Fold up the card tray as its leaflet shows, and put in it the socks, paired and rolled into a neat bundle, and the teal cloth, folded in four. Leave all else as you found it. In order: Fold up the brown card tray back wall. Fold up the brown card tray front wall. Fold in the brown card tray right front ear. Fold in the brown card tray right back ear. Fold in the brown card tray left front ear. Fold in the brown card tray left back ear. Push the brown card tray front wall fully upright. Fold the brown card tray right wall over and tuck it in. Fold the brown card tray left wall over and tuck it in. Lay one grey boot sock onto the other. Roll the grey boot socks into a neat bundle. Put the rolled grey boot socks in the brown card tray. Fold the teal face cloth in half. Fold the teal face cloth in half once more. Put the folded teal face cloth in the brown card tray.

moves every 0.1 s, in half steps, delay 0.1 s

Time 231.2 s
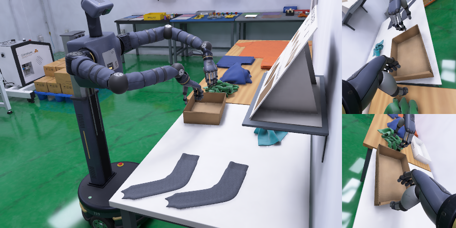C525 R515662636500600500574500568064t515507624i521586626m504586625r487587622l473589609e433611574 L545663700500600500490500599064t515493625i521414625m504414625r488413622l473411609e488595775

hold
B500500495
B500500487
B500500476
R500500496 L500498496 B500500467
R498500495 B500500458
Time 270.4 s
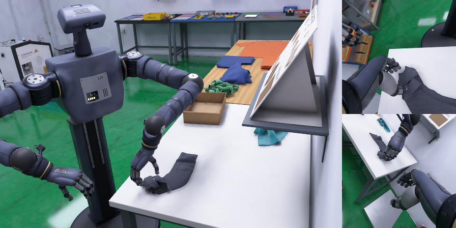C525 R408668459517598502598483512053t515513625i521580625m504580625r487581622l473583609e304606478 L463680496527596507592472526051t515487625i521421626m504421625r487419622l473419609e514614562

L492512497503498492500t500496500i500504500m500505500r500505500l500504500
L492514497503500492500t500497500m500504500
L494516500502500494500t500495500m500501500
L496518500502498494500t501480496i500510498m500504499
L498518499500498494500t500497500i500502500m500501500
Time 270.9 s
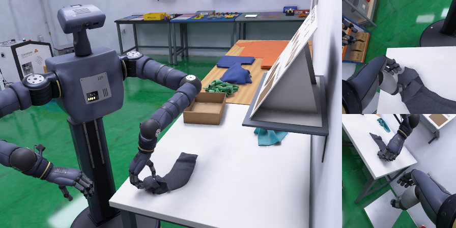C525 R408668459517598502598483512053t515513625i521580625m504580625r487581622l473583609e304606478 L462683495532594510590466526038t515480624i521427625m504426625r487426622l473424609e512615559

L498520499t500504501i500498501
L500520500501498496500t499510502i500495501
L506516502
L509510503
L513506505
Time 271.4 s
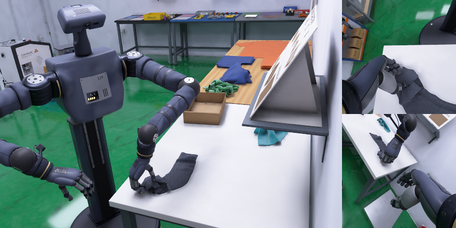C525 R408668459517598502598483512053t515513625i521580625m504580625r487581622l473583609e304606478 L462688495536593511588462527036t515478625i521427625m504427625r487427622l473424609e510616557

L517502506
L515502506
L511502504
hold
L504500501
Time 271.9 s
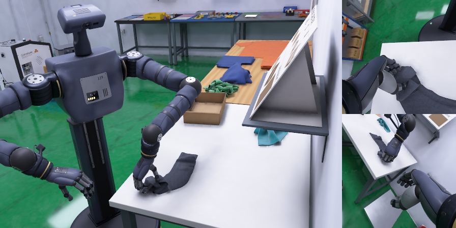C525 R408668459517598502598483512053t515513625i521580625m504580625r487581622l473583609e304606478 L465689497536593511589463528037t515479625i521428625m504427625r487427622l473424609e512617559

hold
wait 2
Lt500494499i500503500m500503500r500505499l500504500
Lt500494500i500505500m500504500r500506499l500505500
Lm500504500r500506500l500505500
L502500501t500496500i500505500m500504500r500505500l500505500
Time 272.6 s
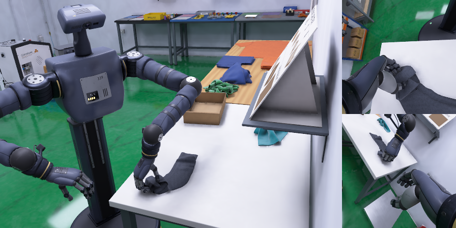C525 R409668459517598502598483512053t515513625i521580625m504580625r487581622l473583609e304606478 L466689497536593511589463527028t515474624i521431625m504430625r487431621l473428609e512617560

Lt500496500i500505500m500504500r500505500l500505500
L500500500t500496500i500505500m500504500r500505500l500505500
Lt500496500i500505500m500504500r500505500l500505500
Lt500496500i500505500m500504500r500505500l500505500
Lt500495500i500505500m500504500r500505500l500505500
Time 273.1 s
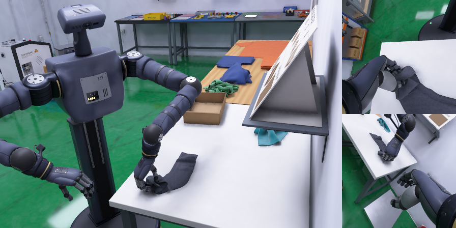C525 R409668459517598502598483512053t515513625i521580625m504580625r487581622l473583609e304606478 L466689497536593511589463527017t515469625i521438625m504436625r487439622l473436609e512617560

Lt500495500i500505500m500504500r500505500l500505500
Lt500495500i500506500m500504500r500505500l500505500
Lt500494499i500506499m500505500r500505500l500505500
Lt500493499i500507499m500505500r500505500l500505500
Lt500494499i500508499m500505500r500506500l500505500
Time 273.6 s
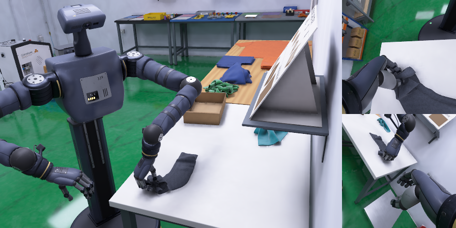C525 R408668459517598502598483512053t515513625i521580625m504580625r487581622l473583609e304606478 L466689497536593511589463527007t515465625i521444626m504442626r487447622l473444609e512617560

Lt500497499m500506500r500506500l500505500
Li499503499m500507499l500505500
Lm500507499
Lm500507499
Lt501489497i500506498m500502498
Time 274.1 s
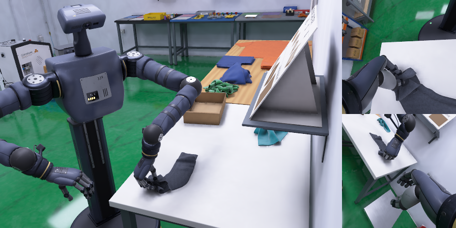C525 R408668459517598502598483512053t515513625i521580625m504580625r487581622l473583609e304606478 L466689497536593511589463527006t515469626i521448626m504448627r487453622l473451609e512617560

Lt501484496i500508497m501503497
Lt501480495i499509497m501504497
L502500501
hold
L502500501
L502500501
hold
L502500501
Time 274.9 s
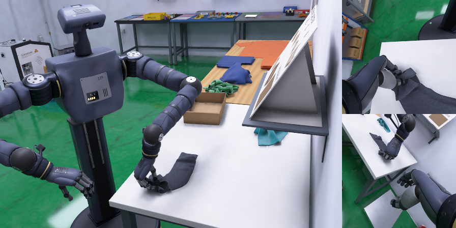C525 R408668459517598502598483512053t515513625i521580625m504580625r487581622l473583609e304606478 L466689497536593511589462527005t515467626i521449626m504447626r487453622l473451609e512617560

hold
L504500501
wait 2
L502502501
hold
L502500501
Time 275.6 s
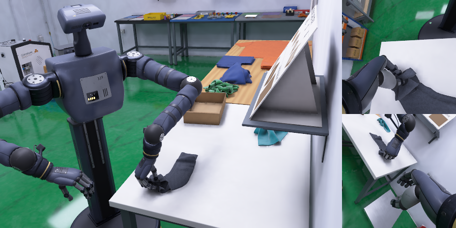C525 R408668459517598502598483512053t515513625i521580625m504580625r487581622l473583609e304606478 L467689497536593511589463527005t515467626i521449626m504447626r487453622l473451609e512617560

L502500501
L502500501
L502500501
L504500501
hold
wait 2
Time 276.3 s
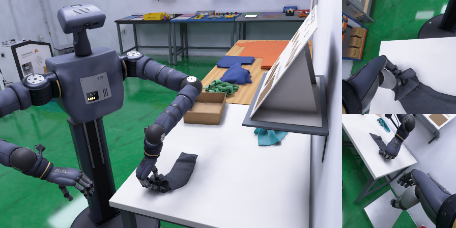C525 R409668459517598502598483512053t515513625i521580625m504580625r487581622l473583609e304606478 L468689497536593511589463528005t515467626i521449626m504447626r487453622l473451609e513617561

hold
L500498500499500504500
L502494501496498511500
L506492502494498517500
L508490503492498521500
L508488503491496524500
L509488503493496525500
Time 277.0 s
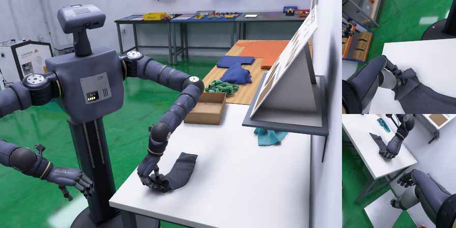C525 R409668459517598502598483512053t515513625i521580625m504580625r487581622l473583609e304606478 L468688497525596508592474530004t515467626i521448626m504447626r487453622l473451609e515618566

L509490503493496525500
L509490503491496524500
L511490504492496523500
L513490505492494523500
L515490506489494524500
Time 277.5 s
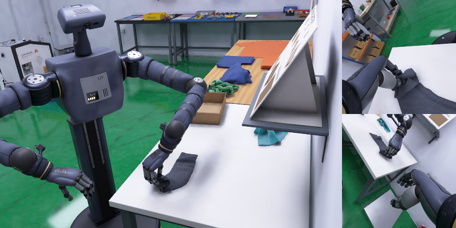C525 R409668459517598502598483512053t515513625i521580625m504580625r487581622l473583609e304606478 L470685498503600501594497535004t515467626i521448626m504447627r487453622l473451609e519623575

L514492507489494524500
L515494506492494523500
L515496506492494523500
L514496507490494522500
L516498508490494522500
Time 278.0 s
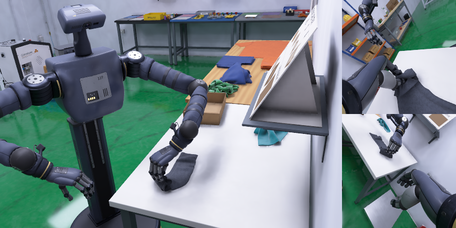C525 R409668459517598502598483512053t515513625i521580625m504580625r487581622l473583609e304606478 L473683499481598491590521539004t514467626i521448626m504446627r487453622l473451609e521629585

L518500509490492522500
L518500509489492524500
L519500507488492521500
L519502507488492521500
L516502508488492521500
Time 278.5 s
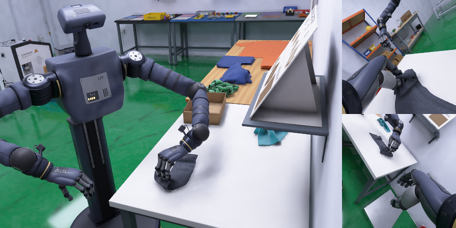C525 R409668459517598502598483512053t515513625i521580625m504580625r487581622l473583609e304606478 L477682500461590479579544542004t514467626i521448626m504446627r487453622l473451609e520637596

L517504511488492521500
L516506510488492521500
L516508510488492521500
L516510510488492521500
L516512510488492521500
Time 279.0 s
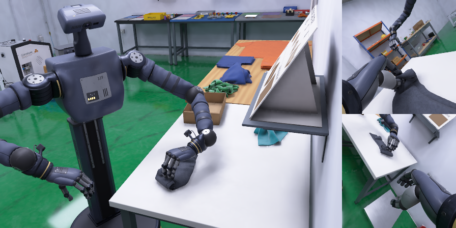C525 R409668459517598502598483512053t515513625i521580625m504580625r487581622l473583609e304606478 L481683503447577465565563541004t514466626i521448626m504446627r487453622l473451609e516645602

L514512509486490520500
L512512509487490519500
L511512506488494515500
L507510505492496510500
L504506501496498505500
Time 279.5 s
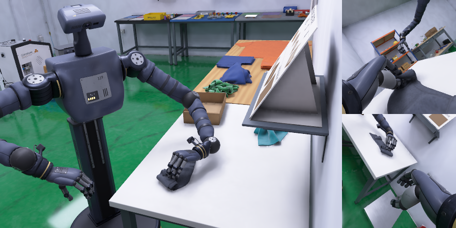C525 R409668459517598502598483512053t515513625i521580625m504580625r487581622l473583609e304606478 L484685504438564454551577538004t514466626i521448626m504446627r487453622l473451609e512650605

hold
hold
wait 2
Lt502485495i500508497m500505497r500498500l499498500
Lt502493497i500499499m500498498r500492500l499494500
Lt501503499i500489501m500490499r499484500l499485501
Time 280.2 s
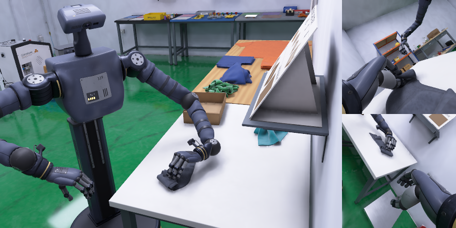C525 R409668459517598502598483512053t515513625i521580625m504580625r487581622l473583609e304606478 L485686504438562452549579537005t514467625i521449626m504445626r487450622l472449609e512651605

Lt501506499i500485501m500489499r500487500l500483500
Lt501507499i500484499m500490499r501492499l500489500
Li500491497m500496499r501494500l501494499
Lt500502500i500497498m500499500
Lr500497500l500498500
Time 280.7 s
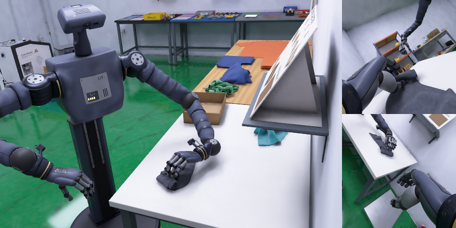C525 R409668459517598502598483512053t515513625i521580625m504580625r487581622l473583609e304606478 L485686504438562452549579537025t515473624i521433625m504433625r488435622l473432609e512651605

hold
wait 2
L511496510503500499500
L525494520504500495500
L532488524509500488500
L528484521513500481500
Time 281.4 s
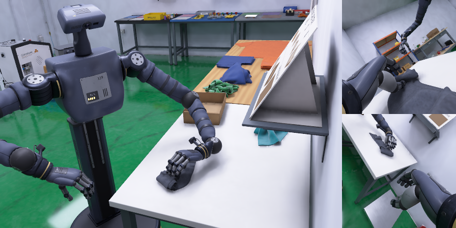C525 R408668459517598502598483512053t515513625i521580625m504580625r487581622l473583609e304606478 L487685506439564453551577538025t515473624i521433625m504434625r488433622l472431609e513650607

L517480513516500478500
L505482504516498480500
L500488500509498488500
L500494500504500495500
hold
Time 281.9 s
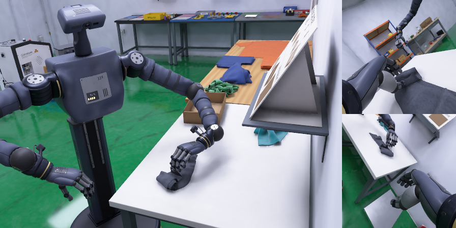C525 R408668459517598502598483512053t515513625i521580625m504580625r487581622l473583609e304606478 L491682509450578461562563547025t515473624i521433625m504434625r488433622l472431609e519641611

hold
hold
L497492497505500491500t500504500i500496500m500496500r500496500l500496500
L496484494513500481500t500511500i500489500m500489500r500489500l500489500
L494480493516500478500t500510500
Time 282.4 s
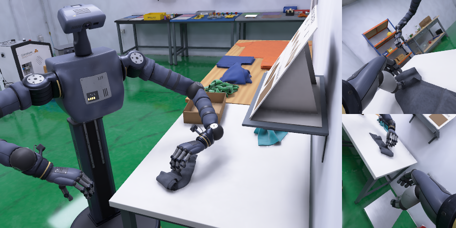C525 R409668459517598502598483512053t515513625i521580625m504580625r487581622l473583609e304606478 L491681509452580463564560548026t515474624i521433625m504433625r488433622l472430609e520640611

L492484493516500478500
L492486493516500478500
L492488493517500476500
L488490491519500477500
L484492490518500479500
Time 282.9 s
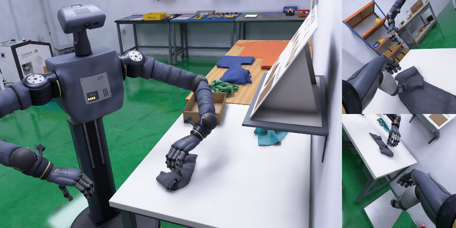C525 R409668459517598502598483512053t515513625i521580625m504580625r487581622l473583609e304606478 L490678508471593477574537556046t515484624i521423625m504423625r488422622l473420609e524630607

L483494487516500478500
L484494486516500478500
L482494485516500478500
L480496484516500478500
L478496484516500478500
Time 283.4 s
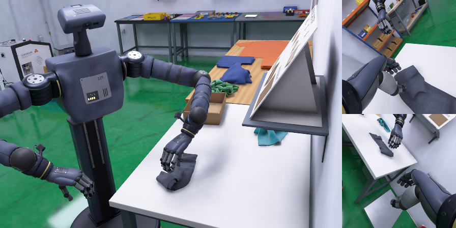C525 R409668459517598502598483512053t515513625i521580625m504580625r487581622l473583609e304606478 L487677505490599493579512560046t515484624i521423625m504423625r488422622l473420609e526622598

L478498484516500478500
L480500484516500478500
L482504485517500476500
L480508484517500476500
L480512484516500478500
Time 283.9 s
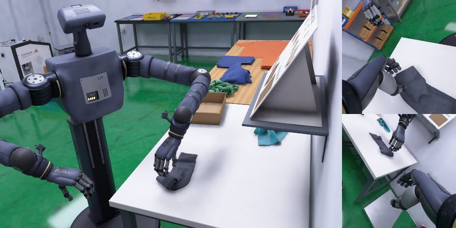C525 R409668459517599502598483512053t515513625i521580625m504580625r487581622l473583609e304606478 L482677501513599510578483560046t515484624i521423625m504423625r488422622l473420609e523615580

L484512486513500483500
L489508490509500488500
L493504495505502493500
hold
hold
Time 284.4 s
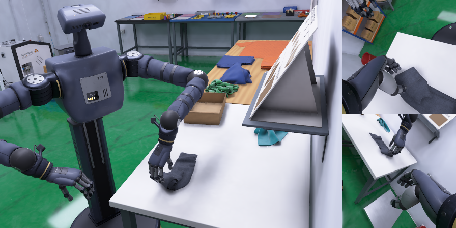C525 R408668459517598502598483512053t515513625i521580625m504580625r487581622l473583609e304606478 L479679499525595519576469557046t515484624i521423625m504423625r488422622l473420609e520614572

hold
L501500503497498503500t500491500i500508500m500508500r500508500l500508500
L504500506493498506500t500496500i500501500m500501500r500505500l500506500
L507500511491498512500t501484497i500507499m500504499r500505500l500505500
L508500514489496513500t500496500i500504500m500505500r500505500l500504500
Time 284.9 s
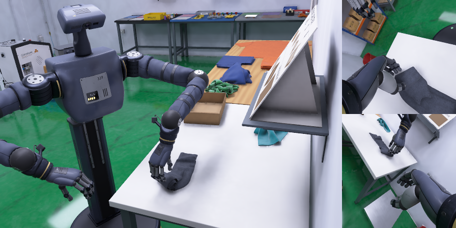C525 R408668459517598502598483512053t515513625i521580625m504580625r487581622l473583609e304606478 L479679500520597515576475559035t515476624i521427625m504426625r488428622l473426609e522615576

L510500514488496515500i500503500m500504500l500505500e516506544
L510500514488496515500t500501501i500502501m500504500
L510502514488496515500i500503500m500503500
L510504514488496515500
L510502514488496515500t501487497i500506499m500503499
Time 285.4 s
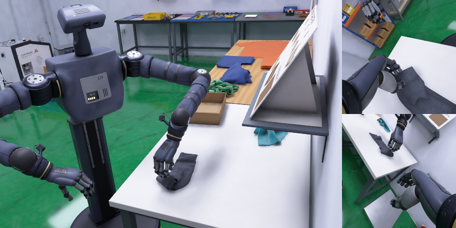C525 R408668459517598502598483512053t515513625i521580625m504580625r487581622l473583609e304606478 L481680503507600505576492564025t515473624i521433625m504433625r488433622l473431609e525618587

L510502514488496515500t500500501i500501500m500501500
L510504514488496515500t500494499i500503500m500502500
L510506514486498514500t499506501i500498501m500499501
L510510514486498514500
L510512512488496515500
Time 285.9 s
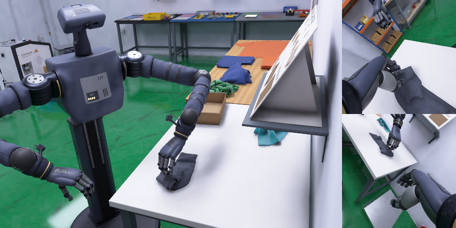C525 R409668459517598502598483512053t515513625i521580625m504580625r487581622l473583609e304606478 L483681506493600493574510566021t515471624i521434625m504434625r488433622l473431609e526622599

L510518512488496515500
L509522510489496513500
L504526506493498508500
L501524503
L500516500497500501500
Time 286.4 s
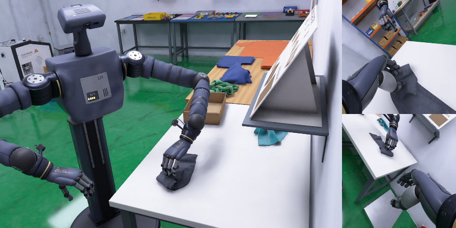C525 R409668459517598502598483512053t515513625i521580625m504580625r487581622l473583609e304606478 L485686508484598485571522567024t515472624i521434626m504433625r488433622l473431609e525627605

hold
hold
hold
Lt500496500i500505500m500505500r500505500l500505500
hold
Lt500496500i500506500m500505500r500505500l500505500
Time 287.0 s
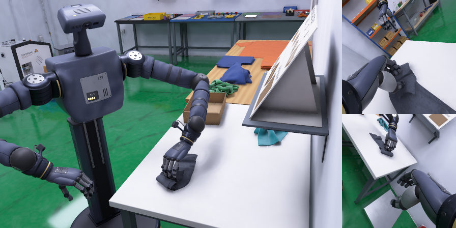C525 R409668459517598502598483512053t515513625i521580625m504580625r487581622l473583609e304606478 L485687508484597484571523567022t515472624i521435626m504434625r488434622l473432609e525628605

Lt500497500i500506500m500505500r500505500l500506500
Lt500497500i500506500m500505500r500505500l500506500
Lt500497501i500506500m500506500r500505500l500506500
Lt500496501i500507500m500506500r500505500l500506500
Lt500495500i500507500m500506500r500505500l500506500
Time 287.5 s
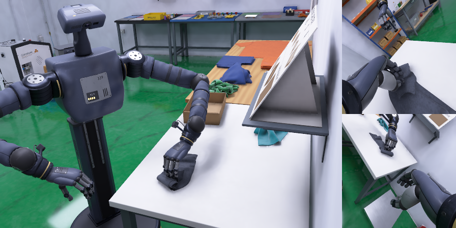C525 R409668459517598502598483512053t515513625i521580625m504580625r487581622l473583609e304606478 L485687508484597484571523567006t515466625i521445626m504444626r488443622l473443610e525628605

Lt500493499i500508498m500506499r500505500l500506500
Lt500493499m500506499r500505500l500506500
Lt500494500m500505500r500505500
Lt500494500r500505500
Lt501493499
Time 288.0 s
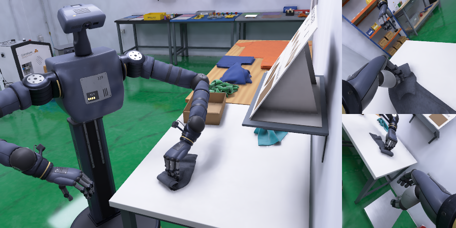C525 R409668459517598502598483512053t515513625i521580625m504580625r487581622l473583609e304606478 L485687508484597484571522567000t514460625i522451625m504452626r488451622l472451610e525628605

Lt501495498i499502499m500502499
Lt502491496i499505498m500503498
Lt502487495i499508497m501504498
hold
hold
Lt502491497i499506498m500501499r500498500l499498500
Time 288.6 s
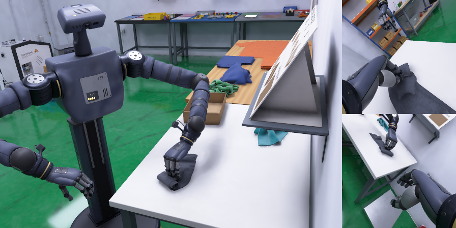C525 R409668459517598502598483512053t515513625i521580625m504580625r487581622l473583609e304606478 L485687508484597484571522567000t514457624i522450626m504453626r488453622l473451610e525628605

L500500500499500502500t501502499i500496500m499491501r499489501l497491501
Lt501513500i500487500m500484500r500485500l499483500
L502498501499500502500t500517500i500486500m500483500r500485500l501482500
L500498500497500501500i500485499m500488499r501491499l501489499
L500498500497500501500t500507500m500492499r500492500l501493499
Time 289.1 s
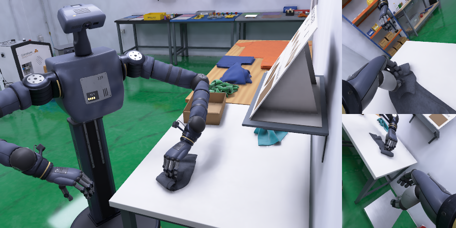C525 R409668459517598502598483512053t515513625i521580625m504580625r487581622l473583609e304606478 L485687508483597483571524567021t515472624i522436626m504435625r487436622l472432610e525629606

L499500502499500502500m500496500r500495500
L501500503499500502500
hold
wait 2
L498502499
L498506499
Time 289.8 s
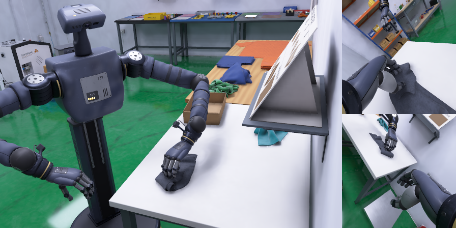C525 R409668459517598502598483512053t515513625i521580625m504580625r487581622l473583609e304606478 L485687508482597482570525566028t515475624i522431626m504431625r487431622l472429609e524629606

L500508500
L500508500
L500504500
hold
hold
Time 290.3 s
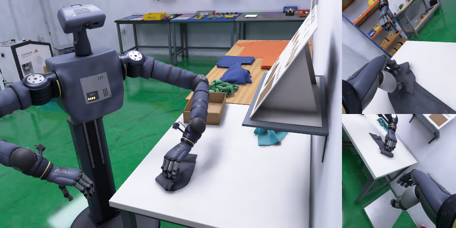C525 R409668459517598502598483512053t515513625i521580625m504580625r487581622l473583609e304606478 L485688508482597482570525566028t515475624i522431626m504431625r487431622l472429609e524630606

L502500501t500495500i499506500m500505500r500506500l500505500
hold
L503502503i500506500m500505500r500506500l500505500
Lt500496500i500506500m500505500r500506500l500505500
L501502503i500506500m500505500r500506500l500505500
L502502501t500496500i500507500m500505500r500506500l500505500
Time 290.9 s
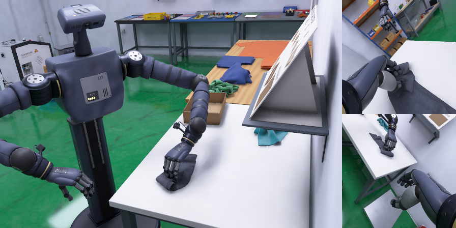C525 R409668459517598502598483512053t515513625i521580625m504580625r487581622l473583609e304606478 L485689508482597482570525566014t515469624i521440626m504439625r487440622l472436609e524630606

L504502501t500496500i500507499m500505500r500506500l500505500
Lt500496500i500507499m500505500r500506500l500505500
L501500503t500496500i500506499m500506500r500506499l500505500
L501500503t500495500i500505500m500506500r500506499l500505500
L501502503t500495500i500505499m500506499r500505500l500505500
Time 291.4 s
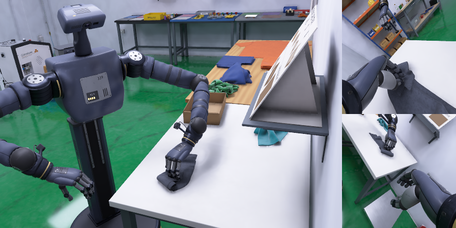C525 R409668459517598502598483512053t515513625i521580625m504580625r487581622l473583609e304606478 L486689509482597482570525566000t515463624i521449625m504447626r487449622l472444609e524630607

L501502503t500495500m500506499l500505500
L503502503t500493500l500505500
Lt500492499
Lt500492499
L502502501t501493497
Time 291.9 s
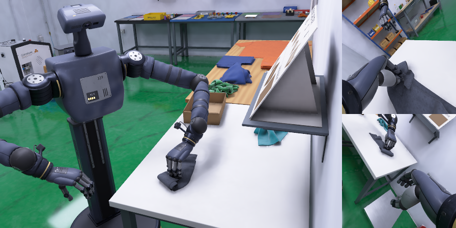C525 R408668459517598502598483512053t515513625i521580625m504580625r487581622l473583609e304606478 L486689509482597482570525566000t515460626i521451625m503450627r487453622l472451609e524630607

Lt501488495i499505498m501505497
Lt501486494i499507497m501506497
hold
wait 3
L497498497
L494496493503502497500
